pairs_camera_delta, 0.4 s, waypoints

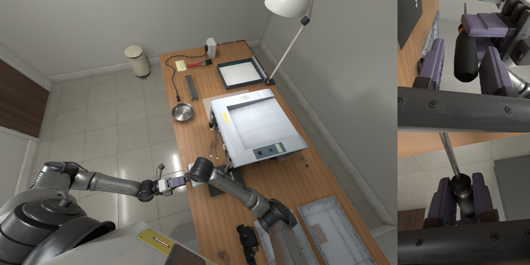R -30 218 643, -24 46 86, 26 88 -40, 23. L -79 236 645, 97 -23 10, 0 -41 -91, 44. Base. Head 24 66. Camera 826, 0 -41 -91

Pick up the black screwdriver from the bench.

R: position x=+0 y=+0 z=+0 rotation rx=+0.0 ry=-0.1 rz=+0.0 grip=-5 | L: position x=+10 y=-3 z=+1 rotation rx=+0.0 ry=-0.1 rz=+0.0 | base forward=+0 left=+0 turn_left=+0.0 | head pan=-0.1 tilt=+0.0
